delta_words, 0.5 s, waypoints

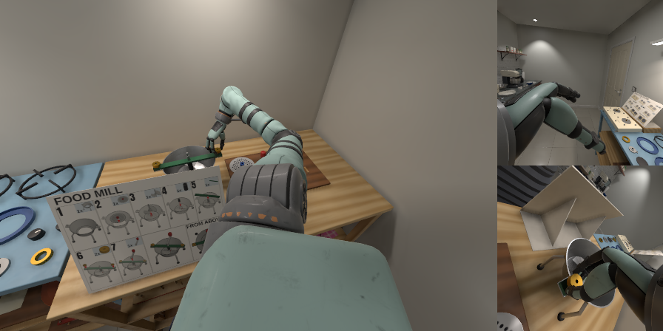R -113 454 566, 0 100 -1, -70 0 -72, 21, tips 13 20 105, 19 54 106, 3 54 105. L -420 44 -263, -60 54 58, 78 27 56, 81, tips 13 10 103, 18 -89 104, 3 -89 105. Base. Head -80 43. Camera 630, 2 69 72, 100 -3 0

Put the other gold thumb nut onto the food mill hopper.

R left 1 down 4 cw 29 close 15t501511497i499492498m500496499 L right 0
